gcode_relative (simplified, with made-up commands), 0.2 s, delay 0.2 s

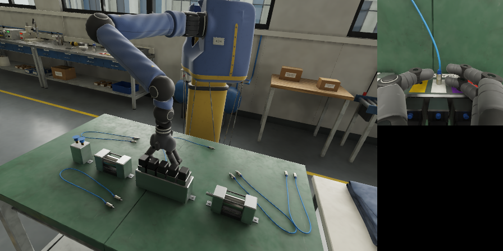R 747 -412 897, 2 0 -100, 53 85 1, 23, tips 0 -24 159, 15 22 160, -15 21 160. Base. Camera 1444 -451 1473, -87 17 -46, 15 99 8

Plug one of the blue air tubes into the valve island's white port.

G91 G1 X-16.4 Y11.3 Z17.9 A-0.2 B-0.5 C1.1 S23.5
